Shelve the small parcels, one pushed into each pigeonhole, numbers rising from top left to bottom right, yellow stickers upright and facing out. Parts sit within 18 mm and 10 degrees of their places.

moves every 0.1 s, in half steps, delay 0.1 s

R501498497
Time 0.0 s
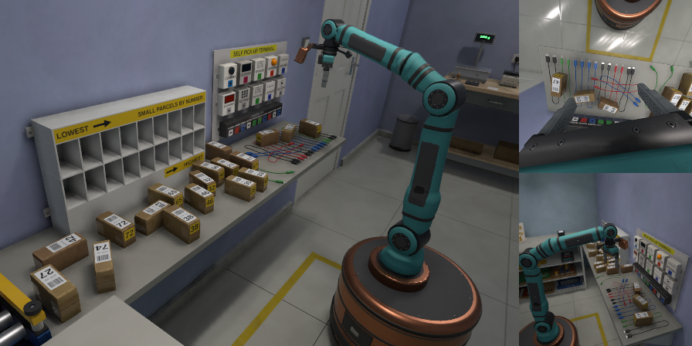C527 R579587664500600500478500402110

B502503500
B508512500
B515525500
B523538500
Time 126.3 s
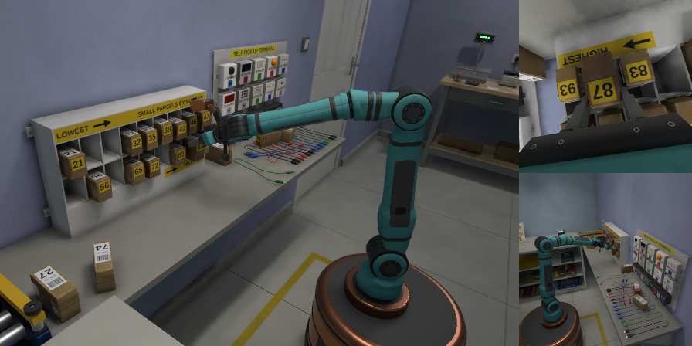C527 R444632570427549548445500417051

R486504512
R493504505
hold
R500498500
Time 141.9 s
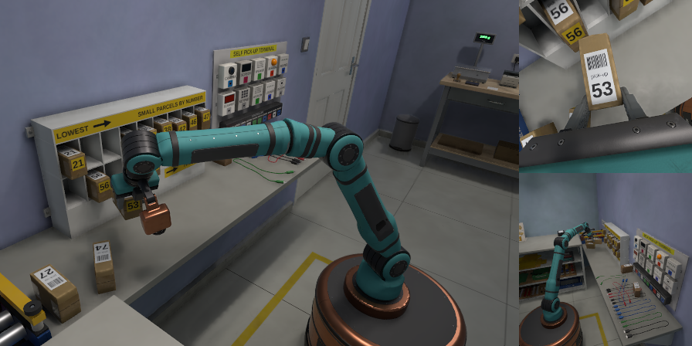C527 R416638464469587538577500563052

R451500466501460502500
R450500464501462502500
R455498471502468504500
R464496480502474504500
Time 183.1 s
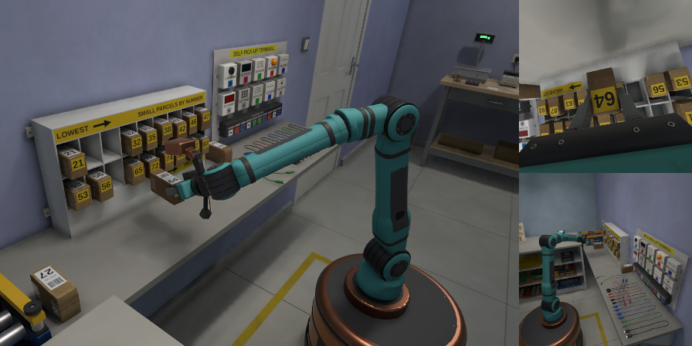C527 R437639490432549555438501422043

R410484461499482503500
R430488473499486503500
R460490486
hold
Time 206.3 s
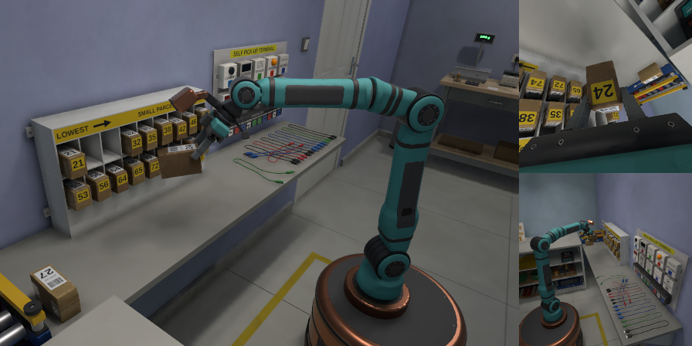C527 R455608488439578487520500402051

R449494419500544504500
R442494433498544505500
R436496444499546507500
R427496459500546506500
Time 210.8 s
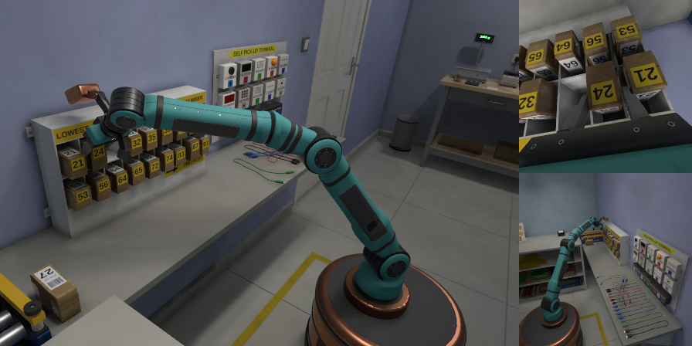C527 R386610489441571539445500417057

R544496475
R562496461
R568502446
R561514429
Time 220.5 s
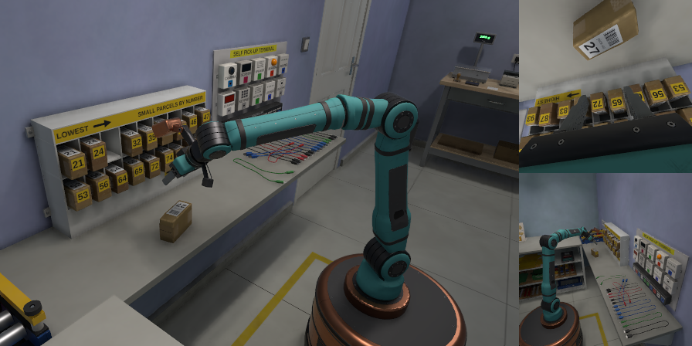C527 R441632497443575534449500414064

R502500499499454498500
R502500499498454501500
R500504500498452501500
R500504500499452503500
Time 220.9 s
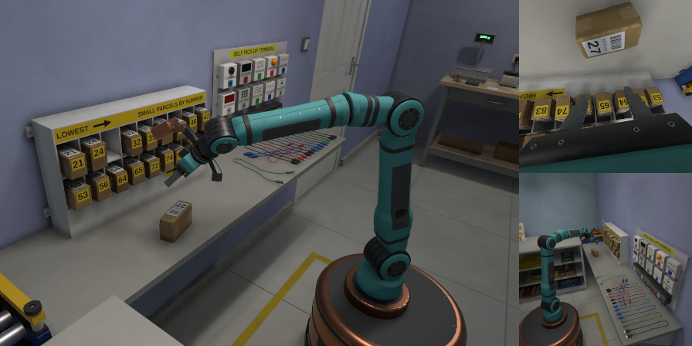C527 R441633496436575517475500403064

R503504501499454503500
R504506500499454503500
R504506500500454504500
R505508502500454504500
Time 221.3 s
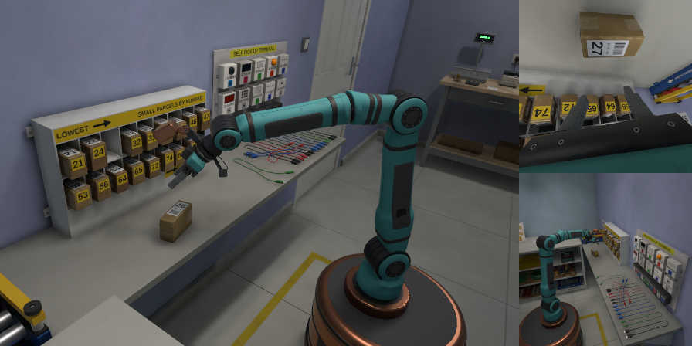C527 R441635496433574498504500400064

R505510502498454505500
R506510504498454505500
R506510504497456508500
R508512503497456508500
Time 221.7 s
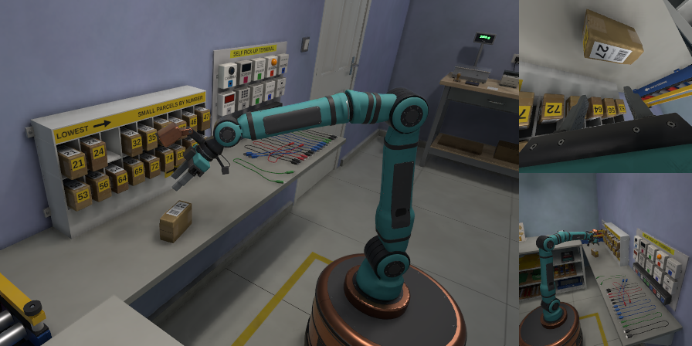C527 R442637496434572479531500405064

R510514502497456508500
R510516502495454509500
R510516502493454509500
R510518504493454509500
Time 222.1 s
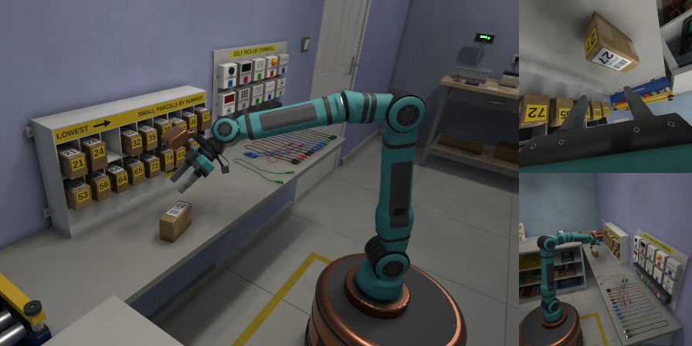C527 R443640497439568460555500417064

R512518504493454509500
R513520505492454508500
R513520505490454508500
R514520507490454506500
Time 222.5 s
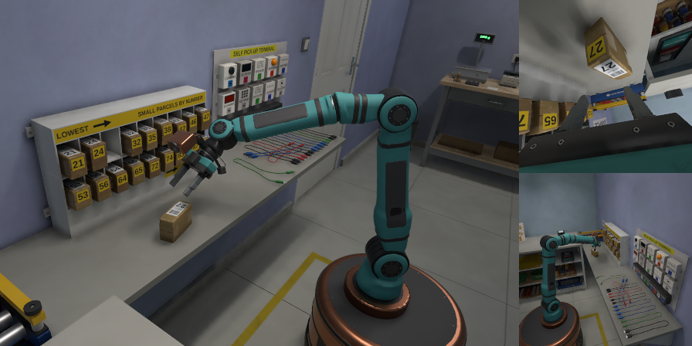C527 R445644497449563441576500435064

R516520506490454506500
R516520506490456506500
R516518506491460504500
R514516507493466503500
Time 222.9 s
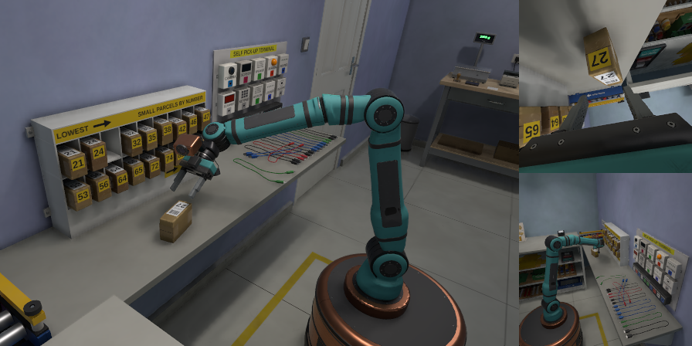C527 R447648499465557426590500457064

R511512506494474502500
R507508506496484502500
hold
hold
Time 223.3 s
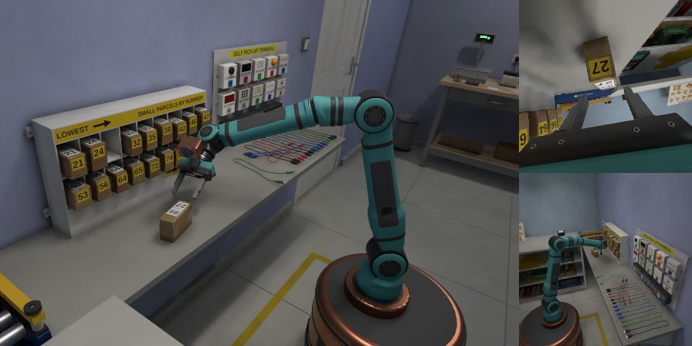C527 R448650500473554420595500468064

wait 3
R502498499
R501498497
hold
hold
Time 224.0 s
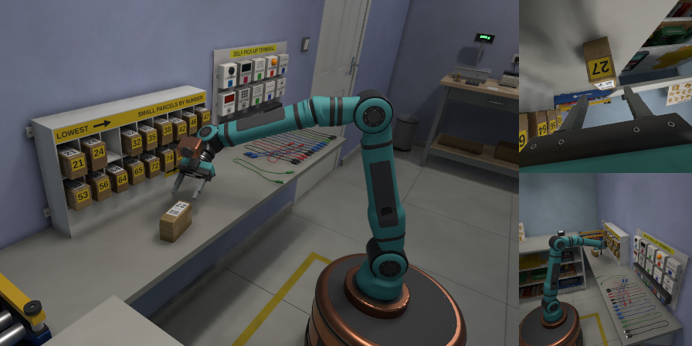C527 R448650499474555420595500469064

hold
R503512497500500500496
R502528495500502500500
R501542491500502500496
R498544490
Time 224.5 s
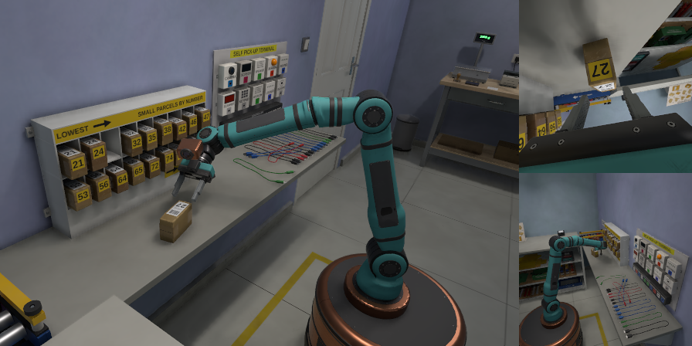C527 R448653499473555421595500468056

R498536490500500500496
R499528492
R502516495
hold
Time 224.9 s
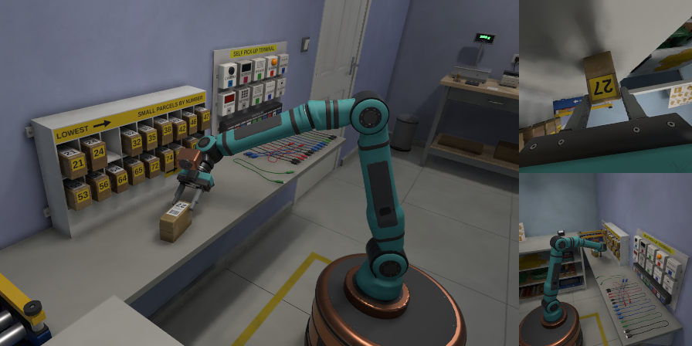C527 R448660497473555421595500468052

hold
R501496502500500500496
hold
R500496500500500500496
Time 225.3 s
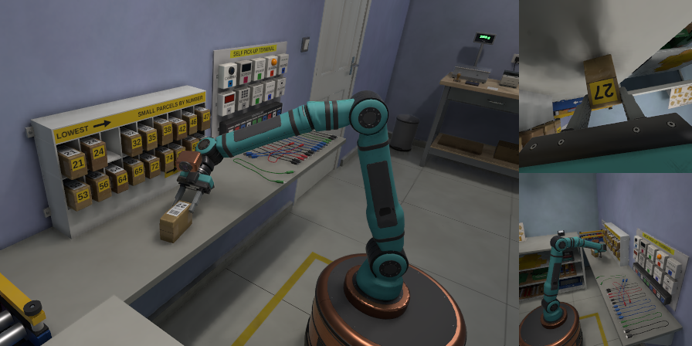C527 R448661497473555421595500468049

hold
R502494499
R502476499500504500500
R500450496500508500500
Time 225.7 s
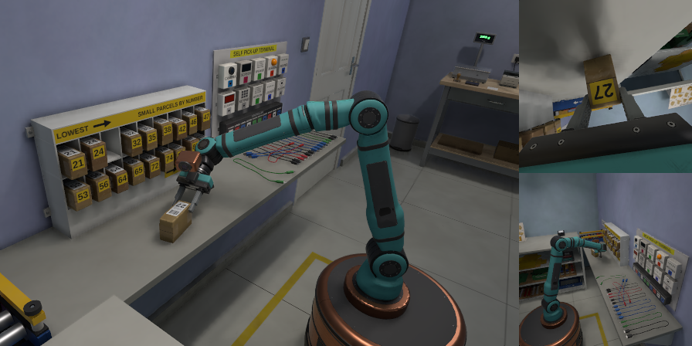C527 R448660497473555421595500468048

R499420487502518499500
R497402477503528501500
R496396469504538498500
R496396465504542498500
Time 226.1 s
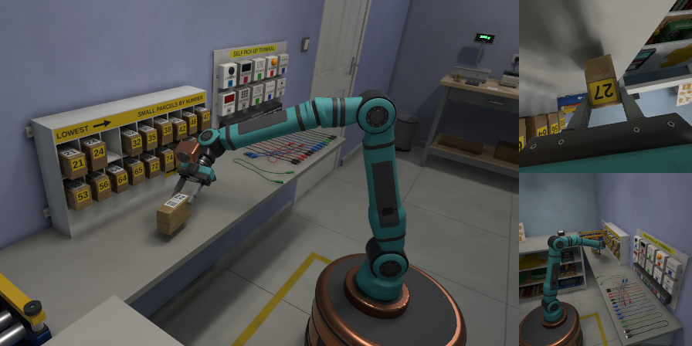C527 R447647494465556425590500457048

R494398464507544497500
R493400462507544497500
R489404463508544494500
R489412468508544492500
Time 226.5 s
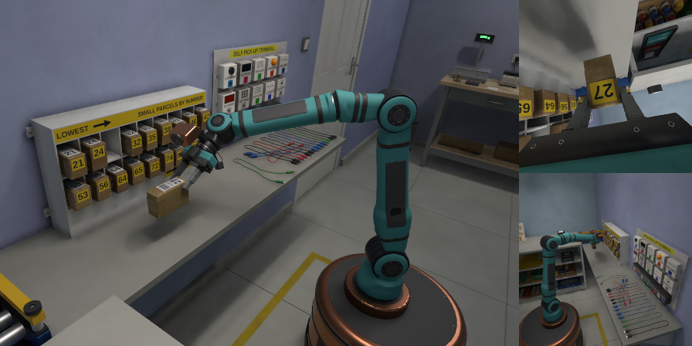C527 R445630487448561440576500435048

R483426475507544495500
R482442482504544498500
R478456488500546500500
R475464493499546503500
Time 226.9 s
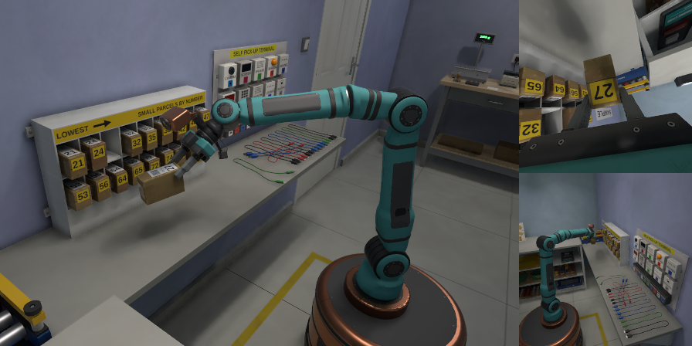C527 R442618483436565458555500417048

R475472497499546503500
R476476499500544504500
R477478501498544505500
R477480501498542505500
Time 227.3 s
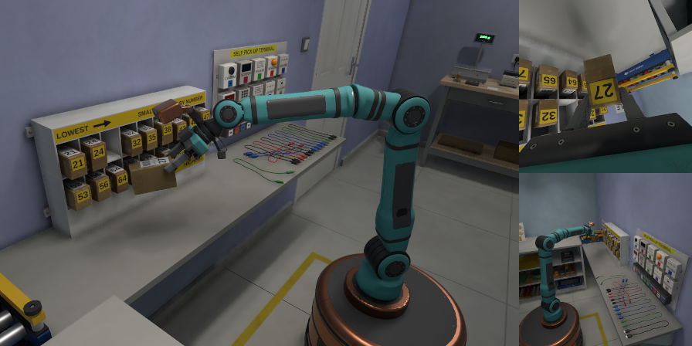C527 R437614482427564477531500405048

R479482502498542505500
R478482505500544504500
R479482507500544506500
R477482507500546506500
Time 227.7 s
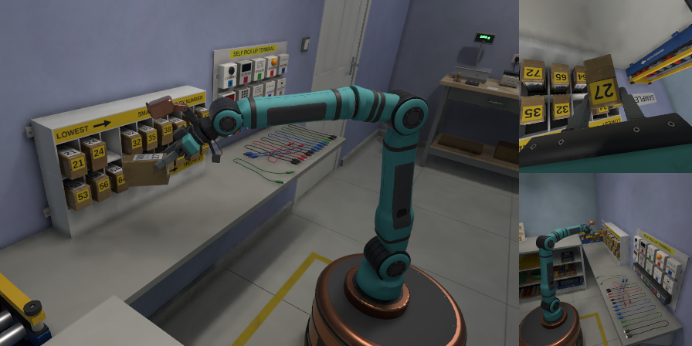C527 R433611482421562496505500400048

R477484507501546508500
R477482507501546508500
R479484507501546508500
R479484507502546506500
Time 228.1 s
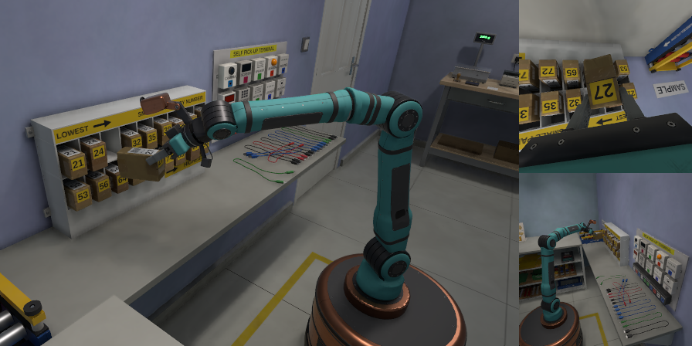C527 R429609483421559516481500402048

R481484506502544506500
R481486506502540506500
R484486509502534506500
R488488507502526504500
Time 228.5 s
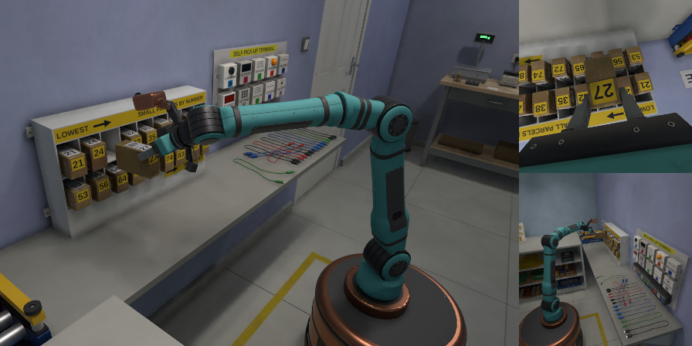C527 R425607484427556539453500412048

R493492505501516502500
hold
hold
hold
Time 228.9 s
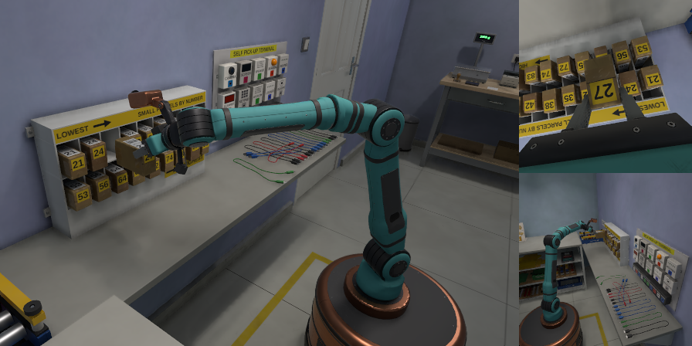C527 R423606485430555546445499417048

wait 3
R502496504
hold
hold
R503496503
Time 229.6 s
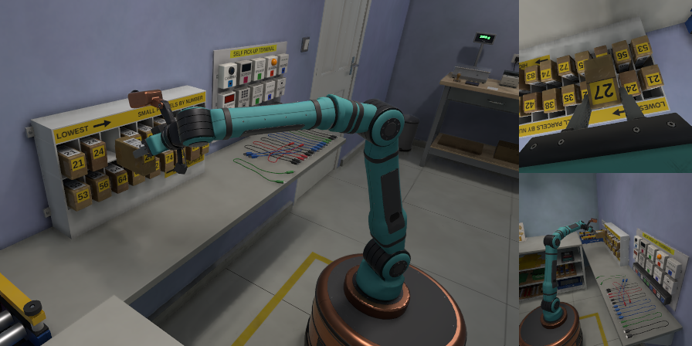C527 R423606485430555546445500417048

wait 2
R484496513
R463496526
R440496542
R429498549
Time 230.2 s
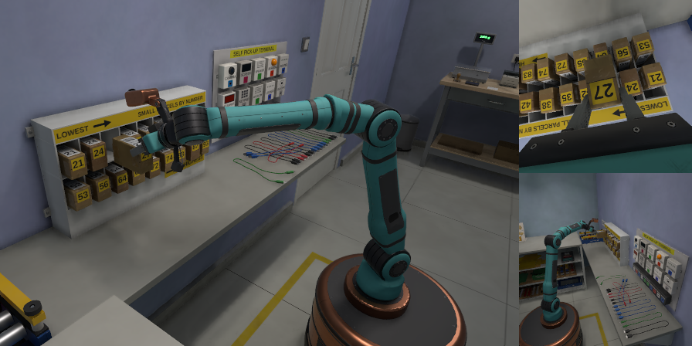C527 R417606489430555546445500417048

R426494552503500501500
R426496552
R435494547
R442496544
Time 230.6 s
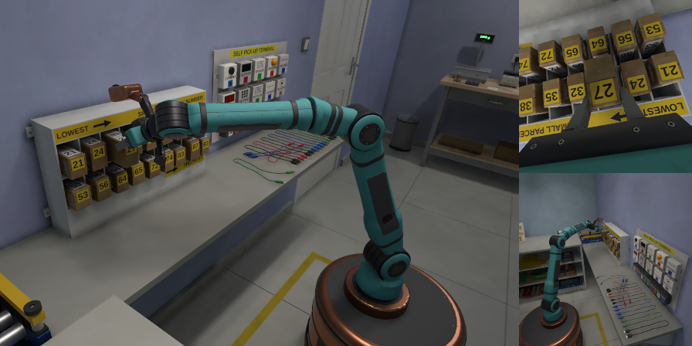C527 R404606497430555546445501417048

R456498534
R466502527
R477506518
R484506513
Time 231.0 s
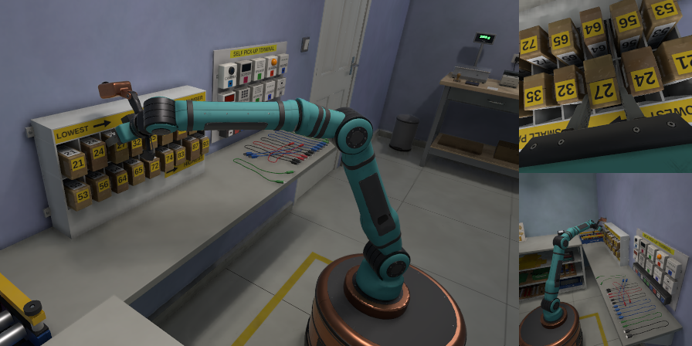C527 R397607502430555546445500417048

R493502509
hold
hold
R501498502500500500510
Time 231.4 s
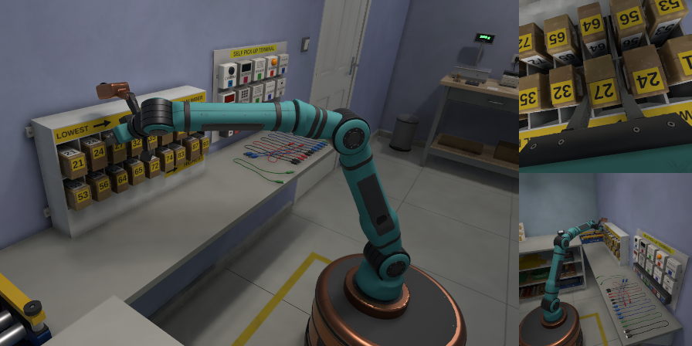C527 R396608503430554546445500417048

R501498502500500500506
R504498500
R515498494
R530496483
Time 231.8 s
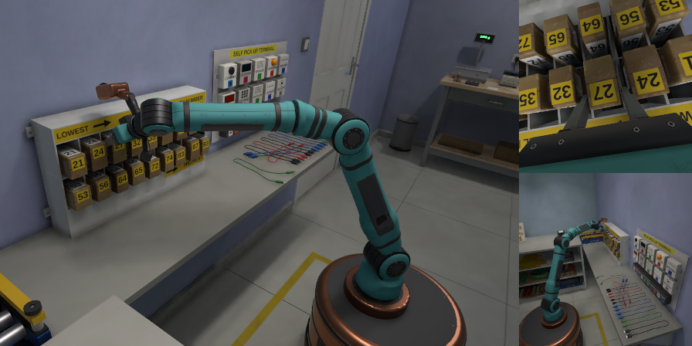C527 R396608503430554546445500417054

R549496471
R567494459
R586488447
R596482439
